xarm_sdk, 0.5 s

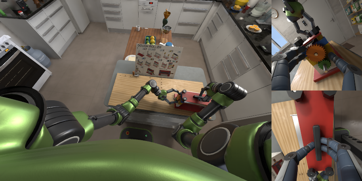R 432 -437 1078, 0 0 -100, -100 6 0, 9, tips 0 -11 144, 12 16 146, -12 16 146. L 436 -286 1019, -4 -100 1, -76 3 -65, 60, tips 0 39 145, 12 -37 146, -12 -38 146. Base. Head 8 62. Camera 98 5 1696, 46 6 -88, 13 -99 0
right.set_servo_cartesian([432.5, -436.9, 1078.4, 179.8, -0.1, -93.2])
right.set_gripper_position(62)
right.move_thumb(0.0, -10.7, 144.1)
right.move_index(11.5, 15.7, 146.3)
right.move_middle(-11.5, 15.5, 146.1)
left.set_servo_cartesian([436.1, -286.0, 1018.7, -89.0, -49.2, 176.7])
left.set_gripper_position(403)
left.move_thumb(0.0, 39.4, 145.0)
left.move_index(11.5, -37.0, 146.0)
left.move_middle(-11.5, -37.9, 146.3)
base.move(0.0, 0.0, 0.0)
head.move(7.6, 61.9)

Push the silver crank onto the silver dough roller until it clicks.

right.set_servo_cartesian([432.5, -435.7, 1079.4, 179.9, 0.0, -93.1])
right.set_gripper_position(0)
right.move_thumb(0.0, 19.5, 123.9)
right.move_index(11.5, -11.4, 132.7)
right.move_middle(-11.5, -11.4, 132.5)
left.set_servo_cartesian([492.5, -202.3, 1020.3, -97.6, -41.3, 180.6])
left.set_gripper_position(401)
left.move_thumb(0.0, 39.1, 145.3)
left.move_index(11.5, -37.8, 146.9)
left.move_middle(-11.5, -38.0, 146.3)
base.move(0.0, -0.1, 0.0)
